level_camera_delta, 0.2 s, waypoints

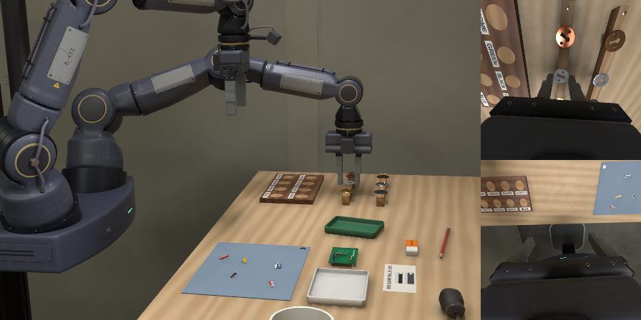R -16 235 1488, 0 100 0, -17 0 -99, 110. L 256 462 1670, 0 100 0, 97 0 -25, 31. Camera 497, -1 23 97, 100 3 0

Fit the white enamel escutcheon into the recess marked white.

R500500500500500500500 L500500500500500500490
